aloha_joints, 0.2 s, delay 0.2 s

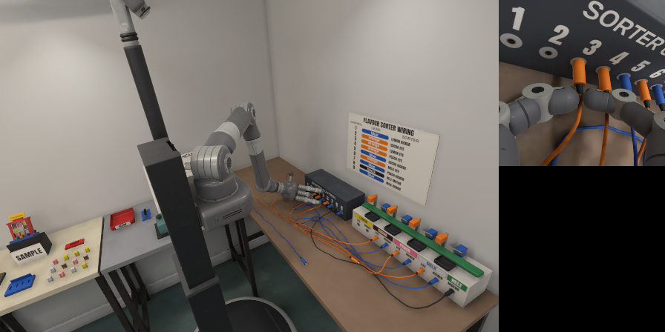R joints -47 77 -6 104 84 -67 79, 611 178 39, 82 -34 -47, -10 -88 47, 3, tips 0 -15 157, 30 114 166, 0 11 159, -30 116 164. Torso joints 924. Base. Camera -148 -779 882, 36 82 -45, 88 -46 -14
[-0.813, 1.342, -0.112, 1.809, 1.472, -1.161, 1.385, 0.02, 0.000, -0.015, 0.157, 0.030, 0.114, 0.166, 0.000, 0.011, 0.159, -0.030, 0.116, 0.164, 0.924, 0.000, 0.000, 0.000]

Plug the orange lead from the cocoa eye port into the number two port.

[-0.819, 1.227, -0.097, 1.937, 1.391, -1.124, 1.367, 0.09, 0.000, -0.019, 0.158, 0.030, 0.124, 0.157, 0.000, 0.017, 0.160, -0.030, 0.125, 0.156, 0.924, 0.000, 0.000, 0.000]
